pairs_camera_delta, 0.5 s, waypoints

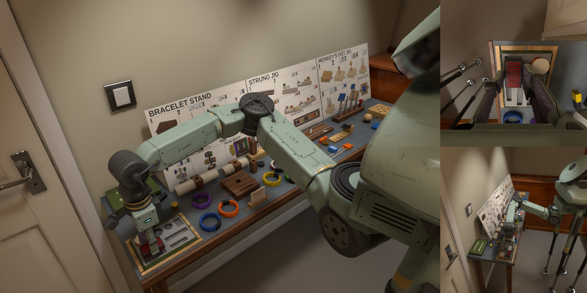R -185 255 722, 6 84 54, -57 -41 71, 35. Base. Camera 1474, -5 -84 -54

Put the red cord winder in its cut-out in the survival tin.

position x=+1 y=+7 z=+4 rotation rx=-0.1 ry=+0.1 rz=+0.0 grip=-10
